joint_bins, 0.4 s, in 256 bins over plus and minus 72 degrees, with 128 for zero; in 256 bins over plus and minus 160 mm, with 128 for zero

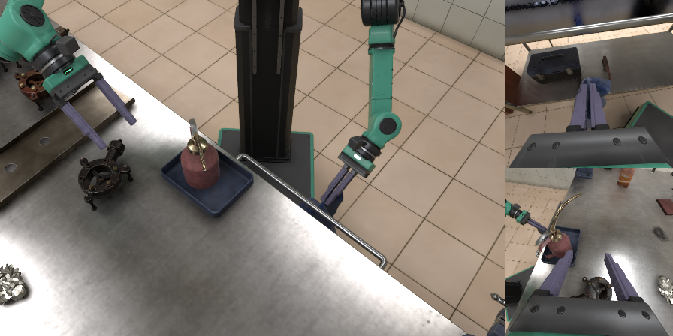R joints 9 73 -14 90 -64 59 -66, 490 -257 1045, 41 62 -67, 83 -55 0, 62. L joints -13 18 -7 59 -72 37 -117, 405 176 713, 59 -55 -59, -68 -73 0, 4. Torso joints 840. Camera 1001 34 1665, -58 -5 -81, -7 100 -1

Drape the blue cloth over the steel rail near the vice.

128 128 128 128 128 128 128 197 119 138 126 150 123 123 148 6 128
